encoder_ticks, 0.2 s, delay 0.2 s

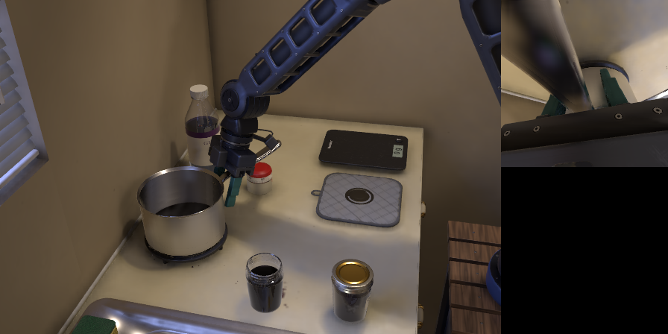R joints 0 23 -6 115 30 36 -78, 804 -79 73, 20 23 -95, -76 65 0, 48. Camera 454 865 789, 24 -80 -54, -96 -26 -4
2044,2307,1979,3352,2387,2452,1161,48

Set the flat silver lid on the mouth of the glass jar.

2049,2235,1960,3344,2344,2531,1194,88
